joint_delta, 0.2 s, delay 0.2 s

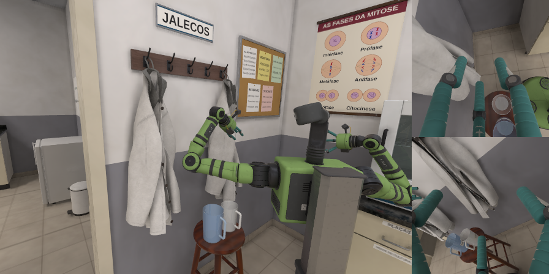R joints 33 61 20 139 -85 67 19, 405 -191 1260, 71 69 -16, 69 -72 -6, 102. L joints 76 79 -15 115 -65 90 19, 394 285 1279, 62 -53 -58, -54 -82 18, 45. Torso joints 706. Camera -709 376 1466, 98 9 -19, 9 -100 3

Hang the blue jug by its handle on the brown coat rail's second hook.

R500500500500500500501500 L482562464578445531663499
